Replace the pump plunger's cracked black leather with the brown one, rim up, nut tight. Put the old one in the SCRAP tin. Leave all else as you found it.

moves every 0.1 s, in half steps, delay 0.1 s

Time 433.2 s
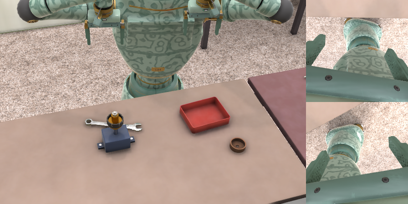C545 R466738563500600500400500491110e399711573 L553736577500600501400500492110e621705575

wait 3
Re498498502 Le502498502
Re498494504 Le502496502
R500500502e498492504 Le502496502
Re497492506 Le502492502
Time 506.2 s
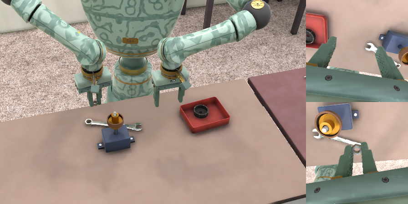C545 R462755500499600500409500458016e404665526 L521754502499600500405499470073e588682530

R570514490498482498500 L564496508
R542520492498482498500 L536496506
R518524496500484500500 L514498502
R504518500500488500500
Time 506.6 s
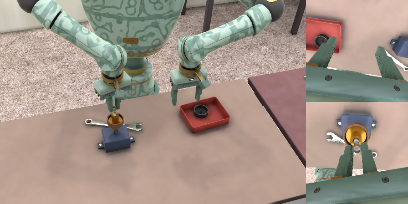C545 R479758497500600500417500445016e418669523 L536753504499600500405500470073e599680537

hold
R498502502
hold
hold
hold
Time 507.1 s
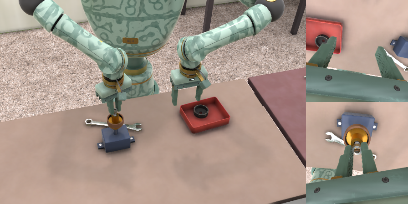C545 R479761497500600500419500441016e419671523 L536753503500600500405500470073e599680538

hold
L498498500
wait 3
R502502500
R502506500
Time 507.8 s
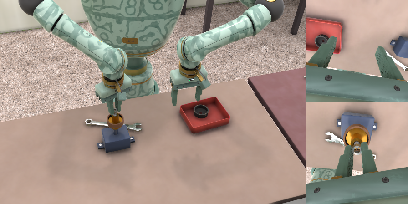C545 R479761497500600500419500442016e419671523 L536753503500600500405500470073e598680537

R500508500
R500508500
R500510500
R500508500500508500500
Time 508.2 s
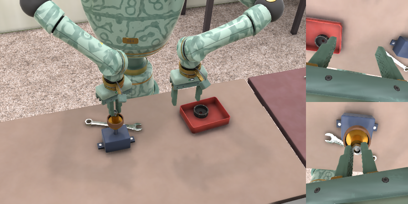C545 R479762497500600500419500442016e420672522 L536753503500600500405500470073e598680537

R500504502500546500500
R500504502500588500500
R500504502500608500500
R500504502500614500500
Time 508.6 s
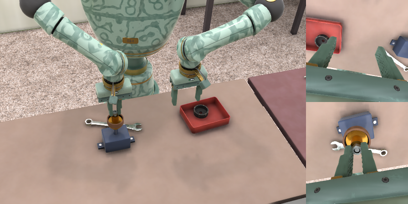C545 R479763497500600500402500480016e419674523 L536753503500600500405500470073e598680537

R500504502500614500500
R500504502500612500500
R502504502500614500500
R502504502500614500500
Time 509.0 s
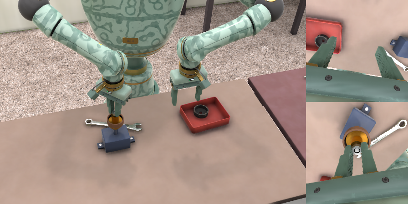C545 R479763497500600500420500560016e418676523 L536753503500600500405500470073e598680537

R502504500500612500500
R502504500500614500500
R502504500500614500500
R502504500500614500500
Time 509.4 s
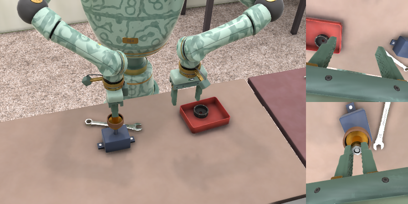C545 R478763497500600500490500600016e417679523 L536753503500600500405500470073e598680537

R502504500500612500500
R502504500500614500500
R502504500500612500500e496530504
R502504500500612500500
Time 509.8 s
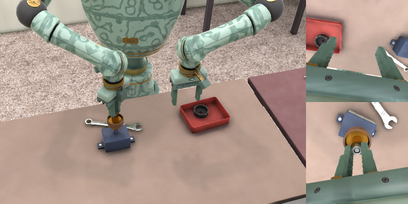C545 R478763497500600500567500575016e415683524 L536753503500600500405500470073e598680537

R502504498500614500500
R502504498500614500500
R502504498500614500500
R502504498500612500500
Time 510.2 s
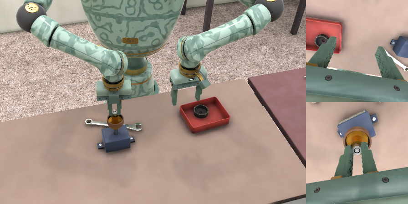C545 R479763497500600500600500501016e414688525 L536753504500600500405500470073e599680537

R502504498498614500500
R500504498498614500500
R500504498500612500500
R500504498500614500500
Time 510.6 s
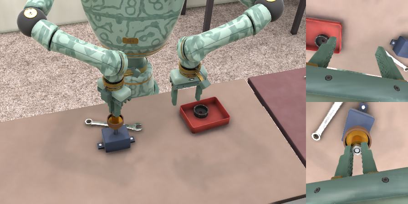C545 R479763497500600500575500434016e413693526 L536753503500600500405500470073e599680537

R500504498498614500500
R500504498498610500500
R500504498498598500500
R500504498498576498500
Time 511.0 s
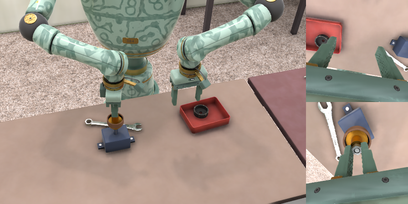C545 R479763497500600500494500400016e413699528 L536753503500600500405500470073e599680537

R500500498500546498500
R500496498
L500500500
hold
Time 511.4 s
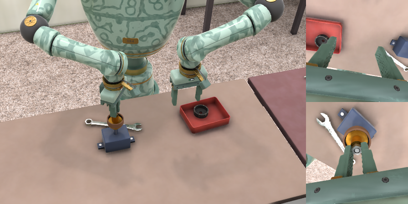C545 R479763497500600500467500406016e413702529 L536753503500600500405500470073e599680537

hold
R500494498498500500511
hold
R500496498500500500500
hold
R500500502500476500500
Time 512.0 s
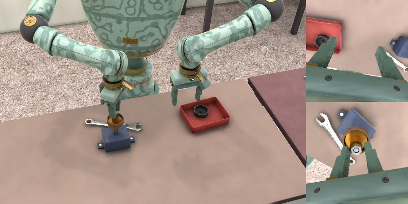C545 R479763497500600500467500406027e413701529 L536753503500600500405500470073e599680537

R500500502500432500500
R500498502500400500500
R500498502500388500500
R500500502500388500500
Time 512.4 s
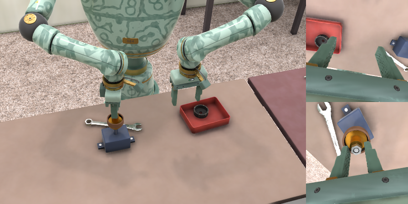C545 R479763497500600500509500400027e413698528 L536753503500600500405500470073e598680537

R500500500500390500500
R500500500500388500500
R500498502500388500500
R500498502500388500500
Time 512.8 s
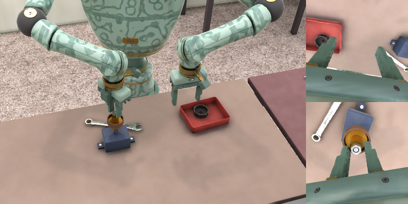C545 R479763497500600500573499432027e413692526 L536753503500600500405500470073e598680537

R500498502500388500500
R500500500500388500500
R500500500500388500500
R500500502500390500500
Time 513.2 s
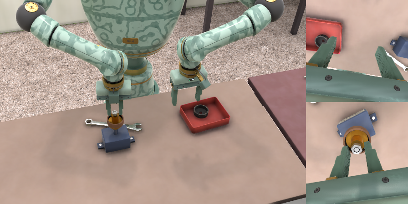C545 R479763497500600500598500519027e414687525 L536753503500600500405500470073e598680537

R500498502500388500500e506486496
R500498502500388500500
R498500500500388500500
R498500500500388500500
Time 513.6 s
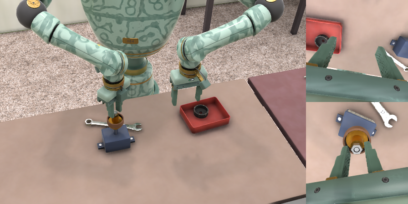C545 R479763497500600500561500579027e415683524 L536753503500600500405500470073e598680537

R500498502500388500500
R500498502500388500500
R500500500500390500500
R500500500500388500500
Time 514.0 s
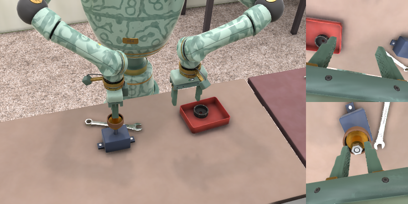C545 R479763497500600500472500596027e417679523 L536753503500600500405500470073e599680537

R500498502500388500500
R500500502500388500500
R500500502500388500500
R500500502500398500500
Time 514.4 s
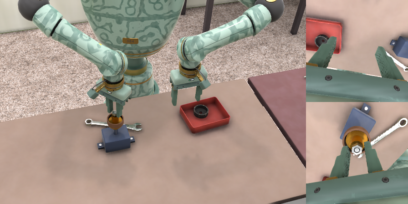C545 R479763497500600500410500544027e418676523 L536753503500600500405500470073e599680537

R500498500500416500500
R498498500500446502500
R500498500500476500500
hold
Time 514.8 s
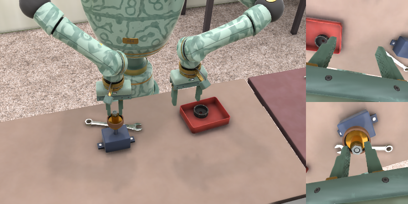C545 R479763497500600500401500485027e419673522 L536753503500600500405500470073e599680537

R500500502500500500500
R500500502500500500473
hold
hold
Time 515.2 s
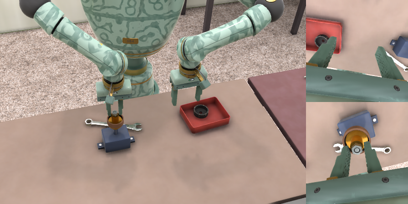C545 R479763497500600500402500482017e419673523 L536753503500600500405500470073e599680537

hold
R500500500500526500500
R500500500500570500500
R500500500500600500500
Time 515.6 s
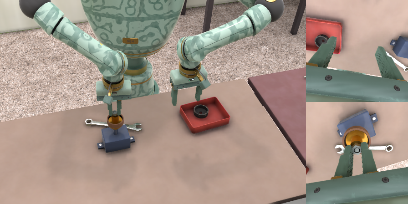C545 R479763497500600500401500489016e419674523 L536753503500600500405500470073e598680537

R500500500500610500500
R500500500500612500500
R500500500500612500500e492520502
R500500500500612500500
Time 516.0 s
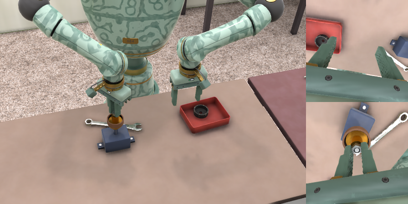C545 R479763497500600500429500570016e418676523 L536753503500600500405500470073e599680537

R500500500500612500500
R500500500500612500500
R500500500500610500500
R500500500500612500500
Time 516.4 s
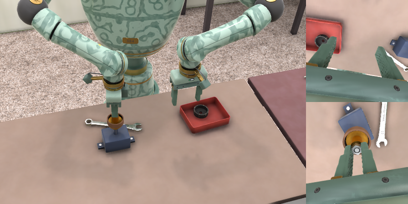C545 R479763497500600500503500600016e416680523 L536753503500600500405500470073e599680537

R500500500500614500500
R500498500500610500500
R500498500500610500500
R500498500500612500500
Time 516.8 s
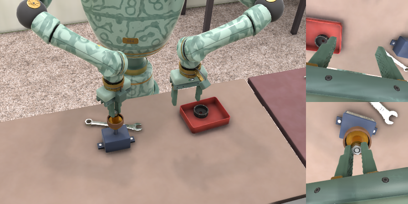C545 R479763497500600500576500565016e415684524 L536753503500600500405500470073e599680537

R500498500500612500500
R500498500500612500500
R500498500500612500500
R500498500500612500500
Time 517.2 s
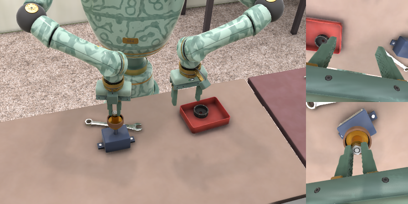C545 R479763497500600500599500487016e414688525 L536753503500600500405500470073e598680537

R500498500500612500500
R500498500500612500500
R500498500498612500500e498532510
R500498500498612500500
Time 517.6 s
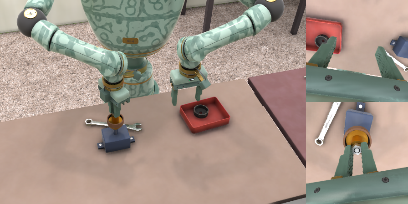C545 R479763497500600500557500418016e413694526 L536753503500600500405500470073e599680537

R500498500500612500500
R500498498500600500500
R500498498498582500500
R500498498498554500500
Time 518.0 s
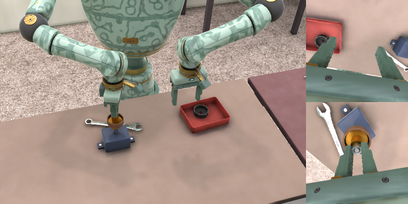C545 R479763497500600500483500401016e413700529 L536753503500600500405500470073e598680537

R500498498500524500500
hold
hold
R500498498498498500511
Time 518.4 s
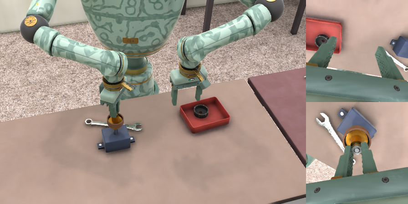C545 R479763497500600501466500406016e413702529 L536753503500600500405500470073e598680537

hold
hold
hold
R502500502500474500500
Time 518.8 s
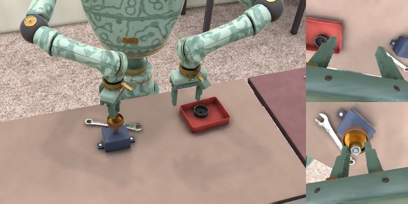C545 R478763497500600500466500406027e413702529 L536753503500600500405500470073e598680537

R502500502500430500500
R500500502502400500500
R500498502502390500500
R500498502500388500500
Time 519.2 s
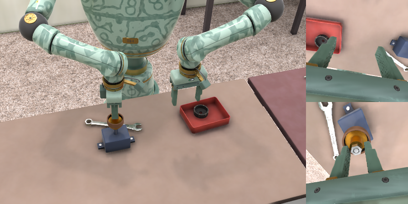C545 R479763497500600500520500402027e413699528 L536753503500600500405500470073e598680537

R500498502500388500500
R500500502500388500500
R500500500500388500500
R500498500500388500500
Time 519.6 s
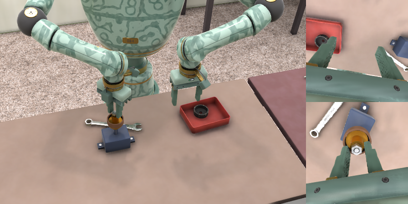C545 R479764497500600500586500448027e413693526 L536753503500600500405500470073e598680537

R500498502500388500500
R500498502500390500500
R500498500500388500500
R500500500502388500500
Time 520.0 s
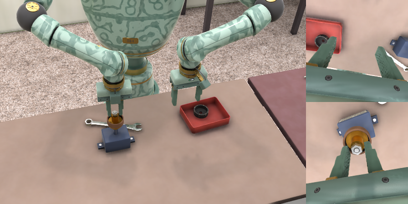C545 R479763497500600500596500529027e414687525 L536753503500600500405500470073e598680537

R500500502502388500500
R500498502500390500500
R500498502500390498500
R500498500500388498500
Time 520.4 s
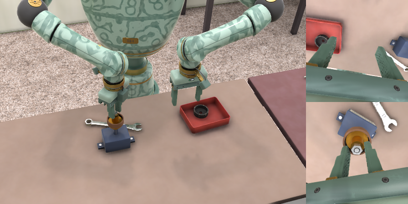C545 R479763497500600500543500590027e416682524 L536753503500600500405500470073e598680537

R498500500500388500500
R498498502500388500500
R500498502500388500500
R500498502500388500500
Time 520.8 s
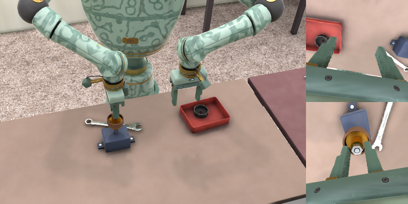C545 R479763497500600500463500593027e417678523 L536753503500600500405500470073e598680537

R500500500500388500500
R500500500500388500500
R500498500500388500500e506496498
R500498502500400500500
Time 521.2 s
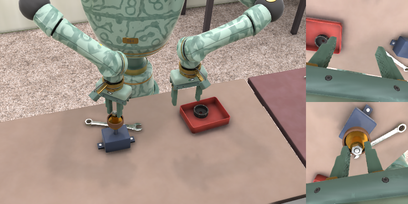C545 R479763497500600500406500534027e419675523 L536753503500600500405500470073e598680537

R500500502500418500500
R500500500500446500500
R500498500500476500500
R500498500500494500500
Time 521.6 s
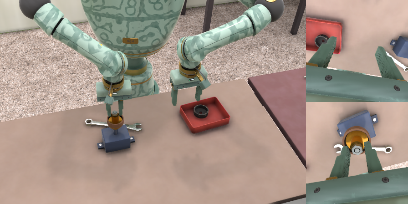C545 R479764497500600500402500483027e419674523 L536753503500600500405500470073e599680537

hold
R500500502500500500473
hold
hold
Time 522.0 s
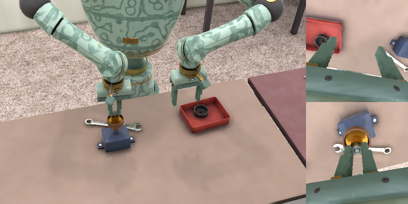C545 R479763497500600500402500482017e419674523 L536753503500600500405500470073e599680537

hold
R500498502500526500500
R500498502500570500500
R500500502500600500500
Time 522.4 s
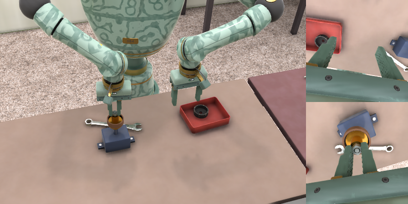C545 R479763497500600500401500489016e419674523 L536753503500600500405500470073e598680537

R500500502500610500500
R500500502500612500500
R500500502500612500500
R500498502500612500500
